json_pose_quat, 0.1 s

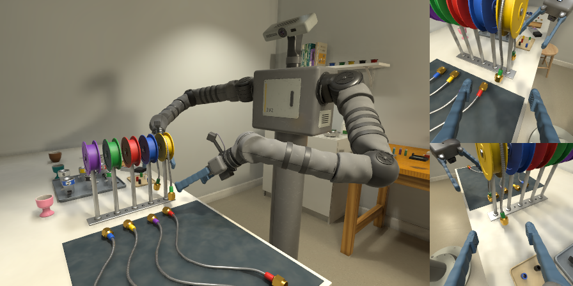R 532 -296 101, 41 70 -58, 90 -42 12, 103. L 554 -30 103, 31 -75 -58, -95 -28 -14, 122. Camera 1012 597 407, -65 -73 -21, -75 67 0
{"right": {"position": [0.532, -0.296, 0.101], "rotation": [0.197, -0.734, -0.503, -0.411], "gripper": 0.103}, "left": {"position": [0.554, -0.030, 0.103], "rotation": [0.223, 0.694, -0.555, 0.401], "gripper": 0.122}}

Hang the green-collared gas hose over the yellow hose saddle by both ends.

{"right": {"position": [0.507, -0.332, 0.147], "rotation": [0.203, -0.733, -0.505, -0.409], "gripper": 0.124}, "left": {"position": [0.535, 0.009, 0.149], "rotation": [0.226, 0.691, -0.559, 0.399], "gripper": 0.124}}
